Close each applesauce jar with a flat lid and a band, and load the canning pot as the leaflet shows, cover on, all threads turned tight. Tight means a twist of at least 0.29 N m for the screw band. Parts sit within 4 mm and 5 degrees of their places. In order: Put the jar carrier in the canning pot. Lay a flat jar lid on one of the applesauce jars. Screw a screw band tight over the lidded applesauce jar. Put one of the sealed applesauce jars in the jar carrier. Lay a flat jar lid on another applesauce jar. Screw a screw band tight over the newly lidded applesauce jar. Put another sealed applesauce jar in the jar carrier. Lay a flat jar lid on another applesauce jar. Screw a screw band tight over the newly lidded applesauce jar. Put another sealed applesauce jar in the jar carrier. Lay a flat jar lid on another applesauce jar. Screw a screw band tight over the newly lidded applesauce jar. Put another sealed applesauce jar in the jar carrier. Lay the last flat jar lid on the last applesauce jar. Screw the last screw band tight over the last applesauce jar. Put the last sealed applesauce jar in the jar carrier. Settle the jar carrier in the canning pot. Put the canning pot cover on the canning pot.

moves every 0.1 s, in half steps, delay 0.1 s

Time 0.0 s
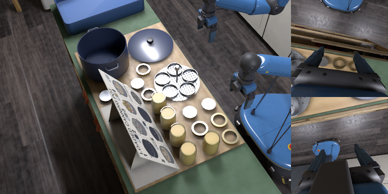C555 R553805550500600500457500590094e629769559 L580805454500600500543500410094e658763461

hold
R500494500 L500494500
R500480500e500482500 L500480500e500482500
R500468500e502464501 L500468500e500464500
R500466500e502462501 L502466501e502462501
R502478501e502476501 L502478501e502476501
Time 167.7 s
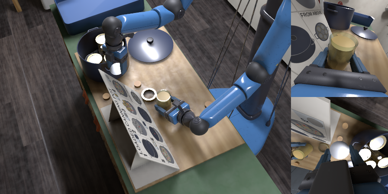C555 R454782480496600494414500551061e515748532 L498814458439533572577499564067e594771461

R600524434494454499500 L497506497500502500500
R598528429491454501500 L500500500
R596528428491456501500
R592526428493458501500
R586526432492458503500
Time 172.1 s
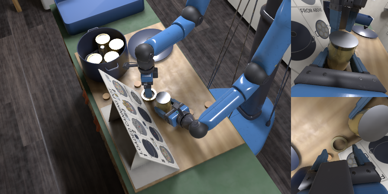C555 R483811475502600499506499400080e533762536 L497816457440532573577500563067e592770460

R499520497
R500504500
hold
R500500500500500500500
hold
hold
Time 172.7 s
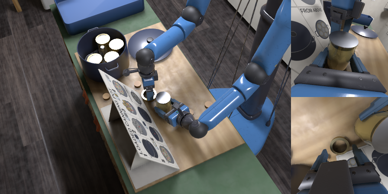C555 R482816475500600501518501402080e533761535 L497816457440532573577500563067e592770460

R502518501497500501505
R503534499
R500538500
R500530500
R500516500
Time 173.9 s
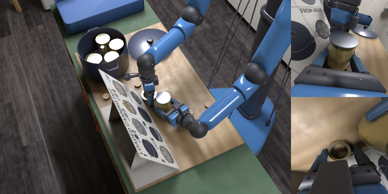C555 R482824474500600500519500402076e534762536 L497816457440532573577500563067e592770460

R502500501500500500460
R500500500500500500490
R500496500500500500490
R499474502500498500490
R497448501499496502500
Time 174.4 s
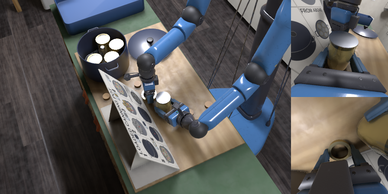C555 R482823474500600500519500402068e534762536 L497816457440532573577500563067e592770460

R494424493497492501500
R491410485497486501500
R495412481497482501500
R509422473497478501500
R535442465500472500500
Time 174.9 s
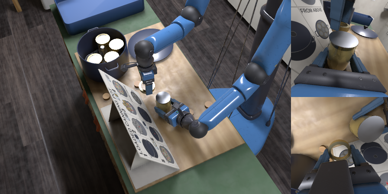C555 R481802471498600497531497405068e532760534 L497816457440532573577500563067e592770460

R561462459502466501500
R575482458504462500500
R577494457507462499500
R561504463505472498500
R543508471501482498500
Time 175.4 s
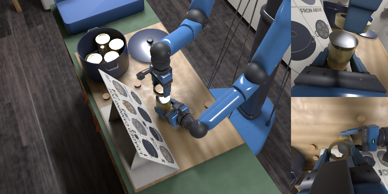C555 R499795460499600500560501420068e537758527 L497816457440532573577500563067e592770460

R522506485499490497500
R506502496
hold
R500498500
R498498499498500499500
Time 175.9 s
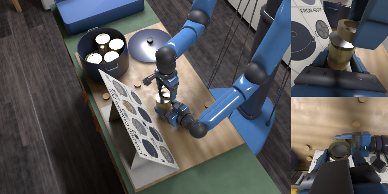C555 R503796457500600500565500424068e539758525 L497816457440532573577500563067e592770460

R485498496492500494500
R473500493485500489500
R476512494485500489500
R488522497491500492500
R498516495497500497500
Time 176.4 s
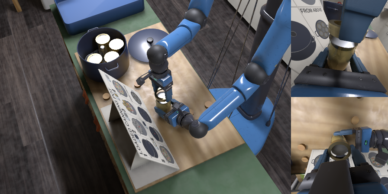C555 R498798455507599491565488425068e536757526 L497816457440532573577500563067e592770460

R502506494501500503500
R503504497509500508500
R503508499516500513500
R502510501512500512500
R499512502506500507500
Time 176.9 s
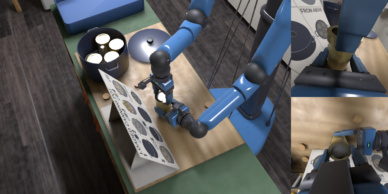C555 R499800454502600498565497424068e537756524 L497816457440532573577500563067e592770460

R499510502503500503500
R499504502502500501500
hold
hold
R497504501500544500500
R497504501500588500500
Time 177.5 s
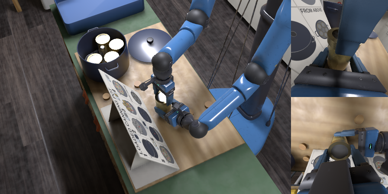C555 R499802455500600500565500424068e538756524 L497816457440532573577500563067e592770460

R499504502500602500500
R499504502500602500500
R498504499500602500500
R498504499500604500500
R498504499500604500500
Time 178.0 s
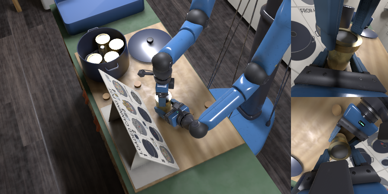C555 R499802455500600500480500402068e538756524 L497816457440532573577500563067e592770459

R498504499498604499500
R498504499498604499500
R498504499500602500500
R498504499499602502500
R498504499497604501500
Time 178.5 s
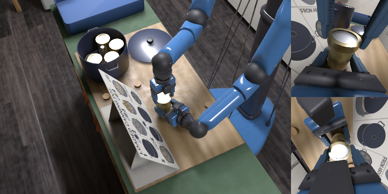C555 R499802455500600501408500462068e538756523 L497816457440532573577500563067e592770459

R498504499497604501500
R498504499499604502500
R496504498499604502500
R496504498497604501500
R496504498499604502500
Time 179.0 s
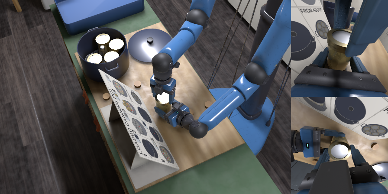C555 R499802455500600501417500556068e538756523 L497816457440532573577500563067e592770459

R496504498499604502500
R496504500499604502500
R496504500499604502500
R496504500499604502500
R496504500499604502500
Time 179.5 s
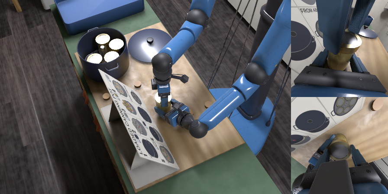C555 R499802455500600500500500600068e538756524 L497816457440532573577500564067e592770459

R496504500499604502500
R497504501499604502500
R497504501499602502500
R497504501499604502500
R497504501499604502500
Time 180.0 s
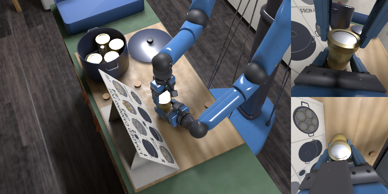C555 R499802455500600500583500555068e538756524 L497816457440532573577500563067e592770460

R497504501499596502500
R497504501499560502500
R497502501499522502500
hold
hold
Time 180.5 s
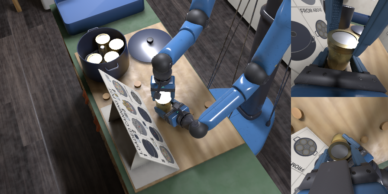C555 R499803455500600500600500493068e538756523 L497816457440532573577500563067e592770460

R500500500500500500500
hold
hold
hold
R500500500500500500510
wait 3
R500500500500498500500
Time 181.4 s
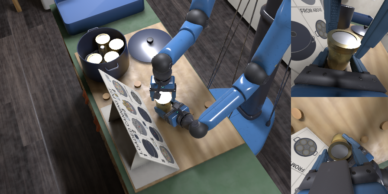C555 R499803455500600500600500492078e538756523 L497816457440532573577500563067e592770460

R499500502499468502500
R499502502499428502500
R499502502500408500500
R500500500500404500500
R500498500500404500500
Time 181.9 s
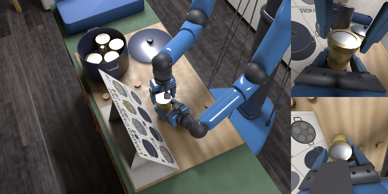C555 R499803455500600500589500545078e538756524 L497816457440532573577500563067e592770460

R500498500500404500500
R500498500500406500500
R500500500502406501500
R500500500502404501500
R500500500500404500500
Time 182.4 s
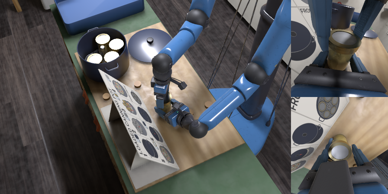C555 R499803455499600500518500598078e538756524 L497816457440532573577500563067e592770460

R499500502500404500500
R501500503500408500500
R502498501500438500500
R500498500500476500500
hold
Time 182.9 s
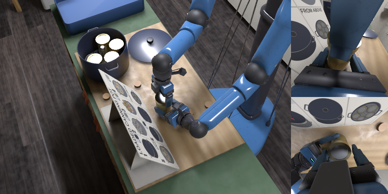C555 R499803455500600500447500585078e538756524 L497816457440532573577500563067e592770460

hold
R500500500500500500460
R500500500500500500460
R500500500500500500460
hold
R502498501
R501498503500502500490
R501498503500504500490
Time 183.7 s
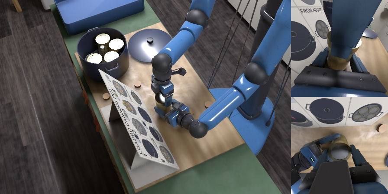C555 R499803455500600500446500584070e538756524 L497816457440532573577500563067e592770460

R502498501500532500490
R502500501500568500500
R502500501500586500500
R502500501500590500500
R503500499500590500500
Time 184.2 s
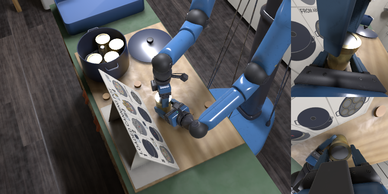C555 R499803455499600500487500599070e538756524 L497816457440532573577500563067e592770460

R503500499500588500500
R503500499498578499500
R501500498498564499500
R500500500500498500500 L500498500500500500500
R500500500500476500490
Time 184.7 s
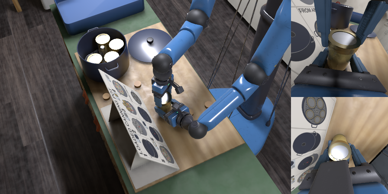C555 R499803455500600500557500582069e538756524 L498816457442532575579500561067e591770459

R502500501500492500490
R502498501500500500490
hold
hold
R500498500500506500500
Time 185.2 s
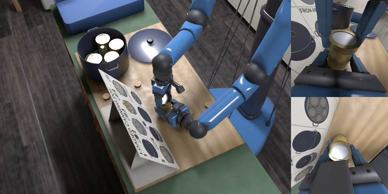C555 R499803455500600500548500588068e538756524 L498816457441532574578500563067e592770459

R500498500500518500500
R500500500500518500500
hold
hold
L498500499499492502519
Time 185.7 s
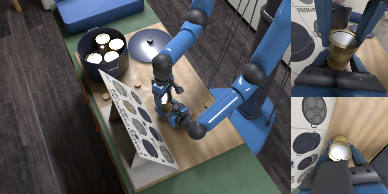C555 R499803455500600501553499585068e538756524 L498816457443532576580499560067e590769458

hold
hold
hold
R500492500499502502500
R500474500
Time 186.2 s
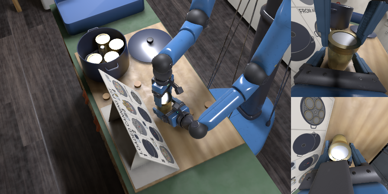C555 R499803455500600501556500583068e538756524 L498816457441532574578500562086e592770459

R493458506
R479450524500498500500
R461452544499494502500
R442464564493486506500
R429470579487482510500
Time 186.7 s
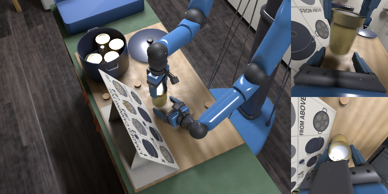C555 R493793461498600499553502585068e536757525 L498816457440532574578500563086e592770459

R428462582485482515500
R428448576485484520500
R430438568488486523500
R426432555491488522500
R416432538496490515500
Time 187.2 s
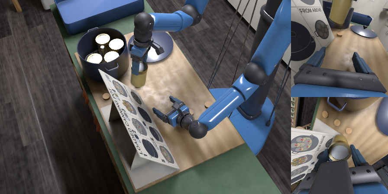C555 R472780482483597484537521590068e532763539 L497816457440532574578500563086e592770459

R405436524498490510500
R400444516503490503500
R397452517507492499500
R398460526511492494500
R404470541514492488500
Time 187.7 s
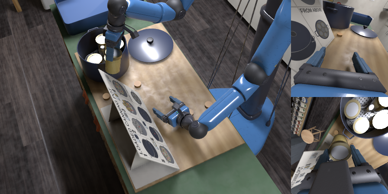C555 R445766488481597485528520594068e515751537 L497816457440532574578500563086e592770459

R412482562518494484500
R421492582519494482500
R434496593514492482500
R442496599509492484500
R449494598506492492500
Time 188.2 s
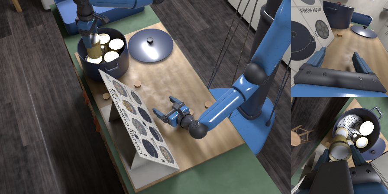C555 R422763509498600499522501597068e494730540 L497816457440532574578500563086e592770459

R454492591503494497500
R463496571
R472498549498502504500
R486498522
hold
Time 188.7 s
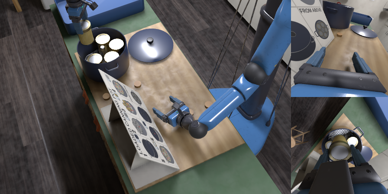C555 R411763528500600500520500598068e486722550 L497816457440532574578500563086e592770459

hold
hold
hold
hold
R504494502 L501498503
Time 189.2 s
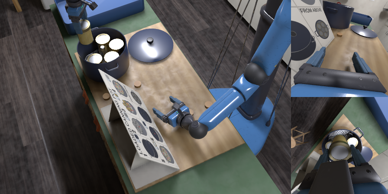C555 R411763528500600500520500598068e486722550 L497816457440532574578500563086e592770459

hold
L504498502
hold
hold
R502518501502500501500
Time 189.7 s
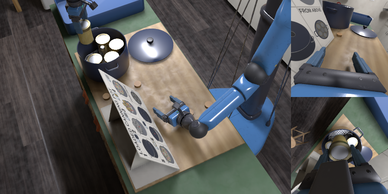C555 R411763528500600500520500598068e486723550 L498816457440532574578500563086e592770460

R501542503 L500498500
R501554503
R499554502
R500554500
R502554501
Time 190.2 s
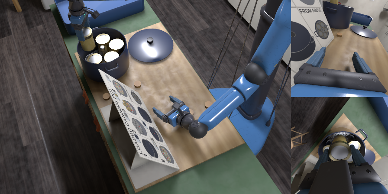C555 R411777528500600501520499598068e487725551 L497816457440532574578500563086e592770460

R504554502
R504554502
R502548501
R502538501
R502518501
